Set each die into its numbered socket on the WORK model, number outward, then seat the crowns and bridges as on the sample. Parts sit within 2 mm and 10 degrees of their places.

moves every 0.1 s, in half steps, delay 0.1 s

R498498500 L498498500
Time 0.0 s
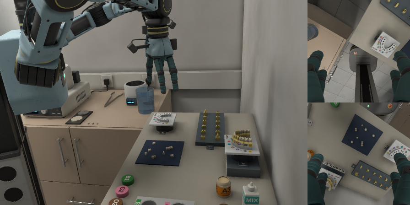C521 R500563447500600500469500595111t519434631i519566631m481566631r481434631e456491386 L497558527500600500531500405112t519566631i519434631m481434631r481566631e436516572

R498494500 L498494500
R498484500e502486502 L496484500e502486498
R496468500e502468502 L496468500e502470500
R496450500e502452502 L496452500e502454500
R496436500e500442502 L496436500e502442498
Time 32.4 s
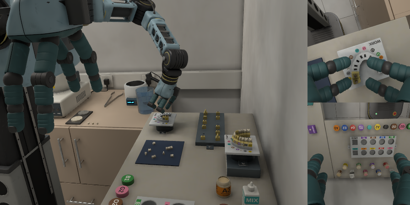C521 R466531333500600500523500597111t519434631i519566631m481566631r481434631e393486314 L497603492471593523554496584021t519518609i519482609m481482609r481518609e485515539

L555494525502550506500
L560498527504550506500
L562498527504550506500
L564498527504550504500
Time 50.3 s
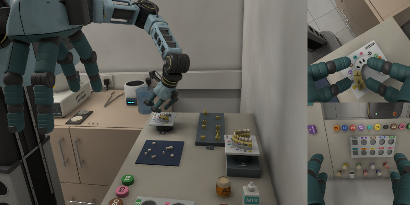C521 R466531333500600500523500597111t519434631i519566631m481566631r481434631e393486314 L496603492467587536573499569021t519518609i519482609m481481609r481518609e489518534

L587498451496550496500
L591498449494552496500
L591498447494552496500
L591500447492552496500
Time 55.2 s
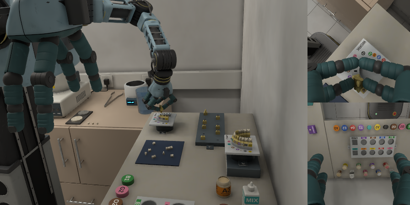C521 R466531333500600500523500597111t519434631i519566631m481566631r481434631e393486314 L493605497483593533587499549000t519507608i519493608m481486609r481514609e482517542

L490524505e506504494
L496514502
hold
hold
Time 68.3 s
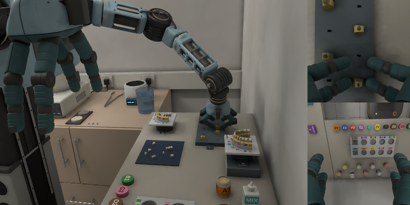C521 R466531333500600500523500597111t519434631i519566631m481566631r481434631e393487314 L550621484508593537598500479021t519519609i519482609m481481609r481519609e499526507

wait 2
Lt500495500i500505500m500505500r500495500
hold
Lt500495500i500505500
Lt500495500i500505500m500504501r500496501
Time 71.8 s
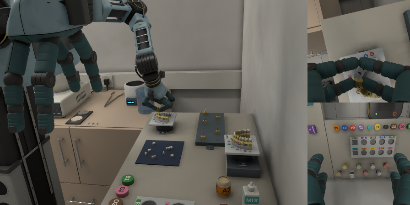C521 R466531333500600500523500597111t519434631i519566631m481566631r481434631e393486314 L498607502517593534590500456000t519507608i519493608m481486609r481514609e476516547

Lt500501500i500501500m500502499r500498499
Lt500501500i500501500
Lt500499500i500501500
Lt500498499i500502499m500503498r500496498
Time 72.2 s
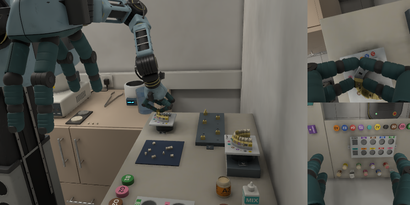C521 R466531333500600500523500597111t519434631i519566631m481566631r481434631e393487314 L498608502517593534590500456000t519507608i519494608m481486609r481514609e476516547

hold
L498502498500502498500t500500499i500500499m500502499r500498499
L496504498498502498500t500501500
L496506496498502498500t500500501
L496508498498502498500t500499499i500501499m500503498r500497498
L498510498t500498499i500502499
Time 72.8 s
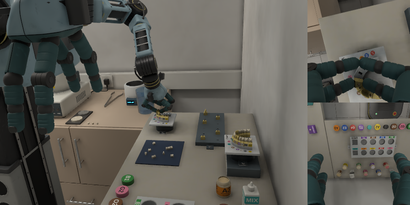C521 R466531333500600500523500597111t519434631i519566631m481566631r481434631e393487314 L498609502518593533589499455000t519508608i519493607m481486609r481514609e476517547

L498512500
L498510500
L498510502t500500501i500500501m500502499r500498499
hold
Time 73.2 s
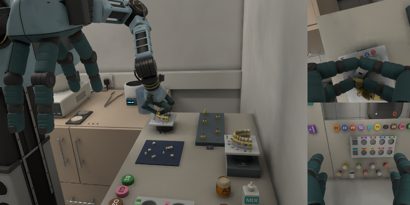C521 R466531333500600500523500597111t519434631i519566631m481566631r481434631e393487314 L498611502518593533589498454000t519507608i519494607m481487608r481513609e477517547

hold
Lt500499499i500501499m500503498r500497498
L498500500i500502498
hold
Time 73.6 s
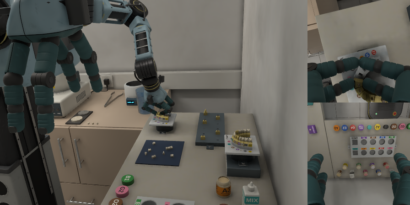C521 R466531333500600500523500597111t519434631i519566631m481566631r481434631e393487314 L498611502519593532589498454000t519507609i519493608m481486609r481513609e477518546

Lt500500499i500500499m500502499r500498499
hold
Lt500503500i500497500m500500499r500500499
Lt500507501i500492501m500497500r500503500
Lt500510501i500489501m500496500r500505500
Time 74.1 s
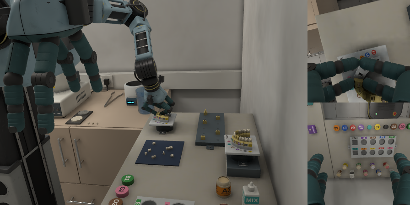C521 R466531333500600500523500597111t519434631i519566631m481566631r481434631e393487314 L498611502519593532589498454001t519509608i519492607m481486608r481514609e477518546

Lt500508501m500496501
Li500495501
Lt500502500
hold
Li500499500
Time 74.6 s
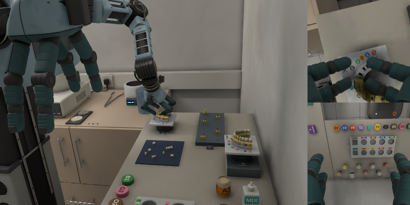C521 R466531333500600500523500597111t519434631i519566631m481566631r481434631e393487314 L498611502519593532589498454020t519518609i519482609m481482609r481519609e477518546

L498494502
L498486502
L500472502
L502460502500498500500
L510456503500496500500
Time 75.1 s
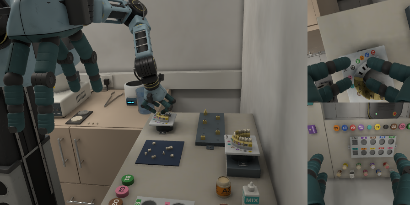C521 R466531333500600500523500597111t519434631i519566631m481566631r481434631e393487314 L498609502519593532589498454021t519518609i519481609m481482609r481519609e476517547

L525460511500492500500
L553472519500488500500
L580484528500486500500
L600492536502484502500
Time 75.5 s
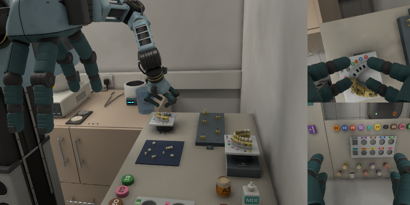C521 R466531333500600500523500597111t519434631i519566631m481566631r481434631e393487314 L503603504517593533591498458021t519518609i519481609m481482609r481519609e474515549

L614496540502482500500
L620500541500480500500
L620504541500480500500e540494468
L622516541500482500500
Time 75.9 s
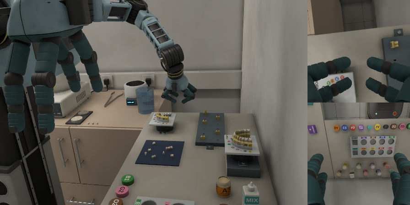C521 R466531333500600500523500597111t519434631i519566631m481566631r481434631e393487314 L523603510512593535595500469021t519518609i519481609m481482609r481519609e479514545

L618532539500482500500
L606554536502486500500
L588570529500490498500
L559576521
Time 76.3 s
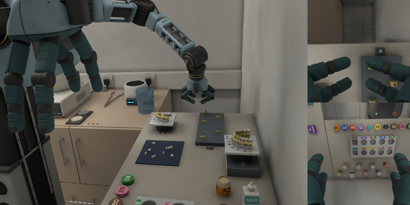C521 R466531333500600500523500597111t519434631i519566631m481566631r481434631e393487314 L539609516508593536597501477021t519518609i519481609m481482609r481519609e485515539

L533572512
L512556505
L502538502502500498500
hold
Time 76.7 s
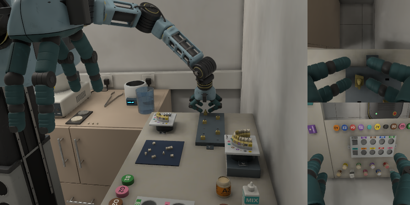C521 R466531333500600500523500597111t519434631i519566631m481566631r481434631e393487314 L545620518508593536598500478021t519518609i519481609m481482609r481519609e490522531

hold
hold
hold
Lt500495500i500505500m500505500r500495500
hold
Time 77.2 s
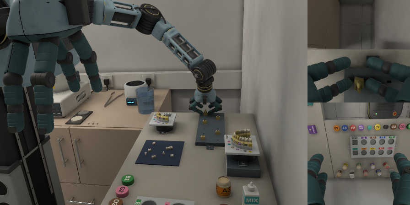C521 R466531333500600500523500597111t519434631i519566631m481566631r481434631e393487314 L545621518508593537598500479021t519518609i519481609m481482609r481519609e490522531

Lt500495500i500505500
L498502502t500495500i500505500m500504501r500496501
Lt500495500i500505500m500499501r500501501
Lt500495500i500505500
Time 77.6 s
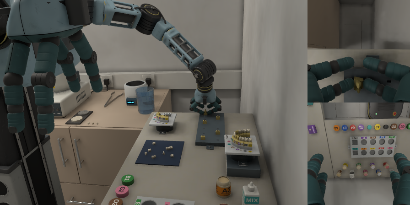C521 R466531333500600500523500597111t519434631i519566631m481566631r481434631e393487314 L545621517508593537598500478009t519512609i519487609m481486609r481514609e490522531

Lt500495500i500505500m500499500
Lt500495500i500505500
Li500505500
Lt500500499i500501498m500502499r500498499
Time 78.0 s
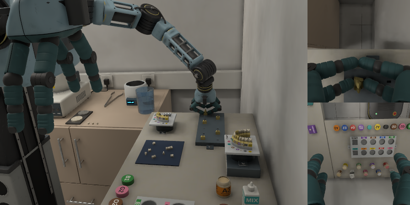C521 R466531332500600500523500597111t519434631i519566631m481566631r481434631e393487314 L545621517508593537598500478000t519506609i519492609m481486608r481514608e490523531

L498500502i500501498
L498494502t500498498i500502497m500504499r500496499
L498482502t500498499i500502499
L498458500500502500500i500502499
L494434498500508500500
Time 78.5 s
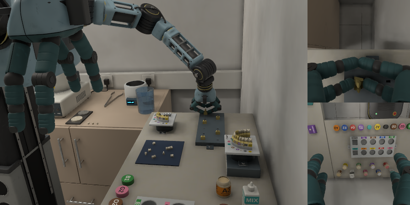C521 R467531333500600500523500597111t519434631i519566631m481566631r481434631e393487314 L545619518508593537598500478000t519506609i519493609m481487609r481514609e490521532

L478416493500520500500
L457412486500532500500
L429426478500542500500
L402448467500548500500
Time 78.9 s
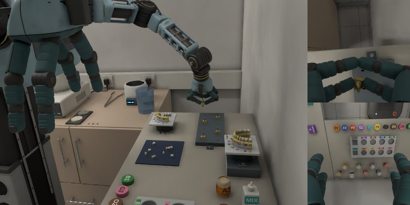C521 R466531333500600500523500597111t519434631i519566631m481566631r481434631e393487314 L542607516512593536595500467000t519506609i519493609m481487609r481514609e486516538

L382470463500550500500e441478555
L371486457500552502500
L367494455500552502500
L367500455500552502500
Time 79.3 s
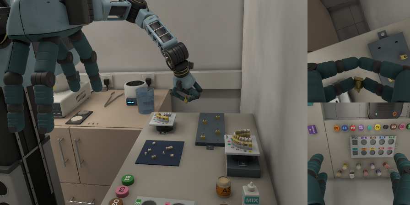C521 R466531333500600500523500597111t519434631i519566631m481566631r481434631e393487314 L522602510523592531580500440000t519506609i519493609m481487609r481514609e475512549

L377504457500552502500
L394512462500548502500
L426522472498538502500
L455530484498526502500
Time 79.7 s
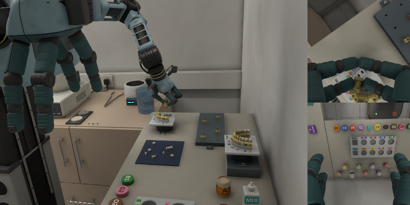C521 R466531333500600500523500597111t519434631i519566631m481566631r481434631e393487314 L506603504529592525564500423000t519506609i519493609m481487609r481514609e469513552

L478530493
L490524497
hold
L496506500500502500500
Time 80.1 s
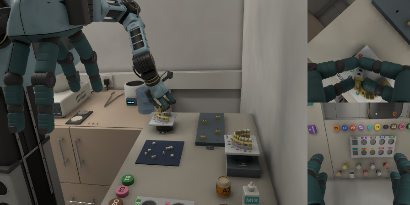C521 R466531333500600500523500597111t519434631i519566631m481566631r481434631e393487314 L503608502531593522557500418000t519506609i519493609m481487609r481514609e469515552

hold
hold
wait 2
L498502500500500498500
L496502498
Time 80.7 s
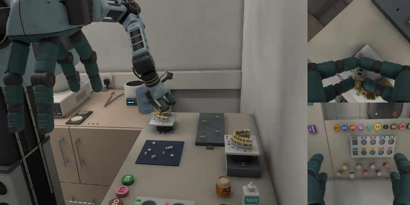C521 R466531333500600500523500597111t519434631i519566631m481566631r481434631e393487314 L502608502531593522557501418000t519506609i519493609m481487609r481514609e469515552

L496504498502500496500t500500499
L496506498
L496510500
L498512500i500501499
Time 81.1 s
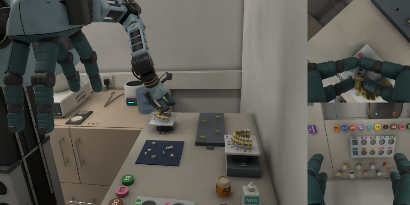C521 R466531333500600500523500597111t519434631i519566631m481566631r481434631e393487314 L502609502532592522557500418000t519506608i519493609m481487609r481514609e470516551

L498512500
L498510500t500499500
hold
hold
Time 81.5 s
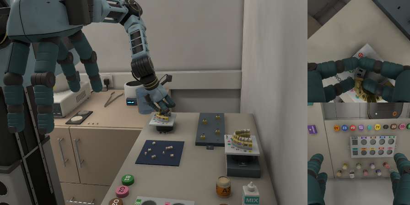C521 R466531333500600500523500597111t519434631i519566631m481566631r481434631e393487314 L502611502532592523557500418000t519507609i519493608m481487609r481514609e471516551

Li500502499
Lt500498499
hold
hold
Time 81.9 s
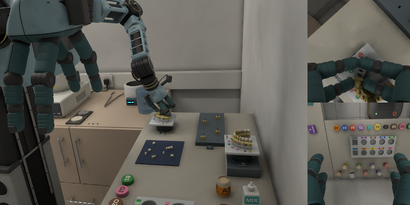C521 R466531333500600500523500597111t519434631i519566631m481566631r481434631e393487314 L502611502532592522557500418000t519506609i519493609m481487609r481514609e471516551

Lt500500499i500501499m500502499r500498499
Lt500506500i500495500m500499499r500501499
Lt500511501i500490501m500496500r500504500
Lt500511501i500489501m500495500r500505500
hold
Li500496500
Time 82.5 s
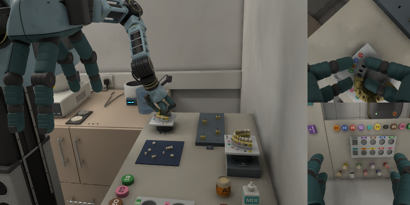C521 R466531333500600500523500597111t519434631i519566631m481566631r481434631e393487314 L502611502532592522557500418018t519517609i519483609m481482609r481518609e471516551

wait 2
L498498500
L498492500
L498480500500498500500
L498464502500496500500
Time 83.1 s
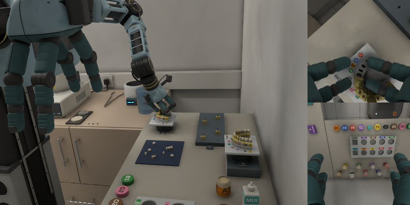C521 R466531333500600500523500597111t519434631i519566631m481566631r481434631e393487314 L502610502532592523557500418021t519518609i519481609m481481609r481519609e471516551

L502456498500488500500
L509456489500478500500
L527466472498468500500
L547480451498460500500
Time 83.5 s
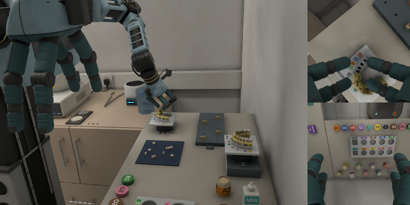C521 R466531333500600500523500597111t519434631i519566631m481566631r481434631e393487314 L503604501530592525564500424021t519518609i519481609m481481609r481519609e471515551

L564490430500456502500
L575496416500454502500
L579498407500454500500
L581498403498454500500
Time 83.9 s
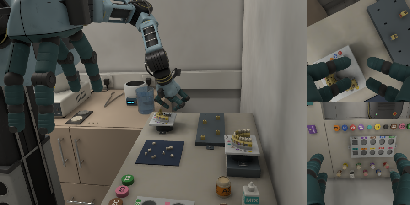C521 R467531333500600500523500597111t519434631i519566631m481566631r481434631e393486314 L513603491523592531579501439021t519518609i519481609m481481609r481519609e482516542

L579508403498454500500
L579522403496454500500
L573544410498456498500
L564564420498460498500
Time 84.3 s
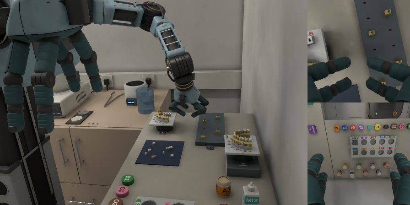C521 R466531333500600500523500597111t519434631i519566631m481566631r481434631e393487314 L526605476514592536592501461021t519518609i519481609m481481609r481519609e494520524

L549576441498468498500
L530576464498480498500
L515566483498490498500
L504548496
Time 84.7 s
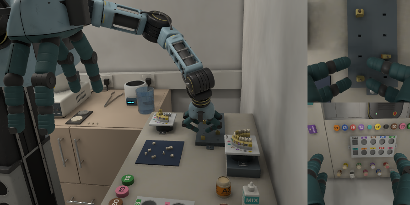C521 R467531332500600500523500597111t519434631i519566631m481566631r481434631e393487314 L533616466508593537597501477021t519518609i519481609m481481609r481519609e499528508

L500530502
hold
hold
hold
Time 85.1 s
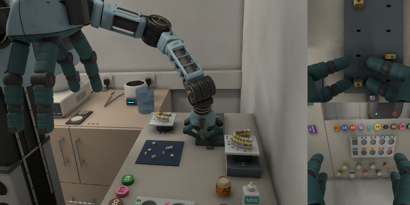C521 R466531332500600500523500597111t519434631i519566631m481566631r481434631e393487314 L534621466508593537598500478021t519518609i519481609m481482609r481519609e498532504

hold
L498502504500500498500t500495500i500505500m500505501r500496501
hold
Lt500495500i500505500r500496501
Lt500495500i500505500m500505501r500495501
L498502506500500500500t500495500i500505500m500499500r500499500
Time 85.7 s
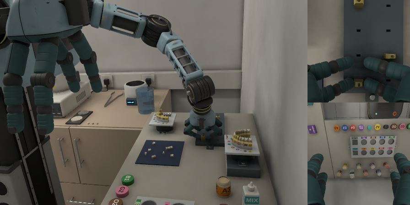C521 R466531332500600500523500597111t519434631i519566631m481566631r481434631e393487314 L534621466509593536598500478012t519514609i519486609m481486609r481515609e498532505

Lt500495500i500505500m500499500r500501500
Lt500495500i500505500
Lt500495500i500505500r500501500
Lt500500499i500501499m500501500r500499500
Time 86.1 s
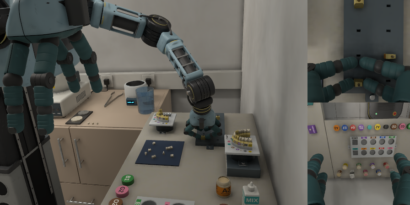C521 R466531332500600500523500597111t519434631i519566631m481566631r481434631e393487314 L534621466509593536598499478000t519508609i519491609m481486609r481515609e498532505

L498500504t500499498i500502497m500503498r500496498
L498494504t500500498i500501498m500502499r500497499
L498484504t500499499i500502498m500503499r500497499
L500458504500502500500i500501499m500502499r500498499
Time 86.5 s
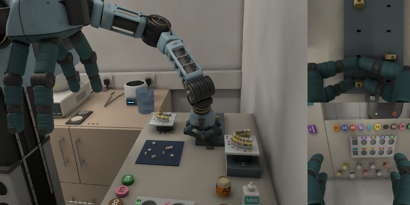C521 R466531332500600500523500597111t519434631i519566631m481566631r481434631e393487314 L534621466508593536598500478000t519506608i519493608m481486608r481514608e498532505

L498434504500508500500
L493416512500520500500m500502499
L483412527500532500500
L470426546500542500500
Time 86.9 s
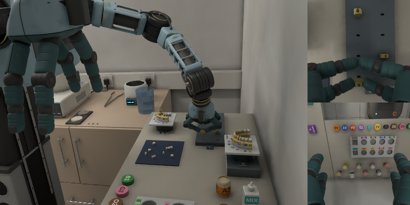C521 R466531332500600500523500597111t519434631i519566631m481566631r481434631e393487314 L533611467511593536596499472000t519506608i519493608m481486609r481514609e498525512

L457448560500550500500
L446470571502552502500
L440486575502554502500
L438494576502554502500e449472591
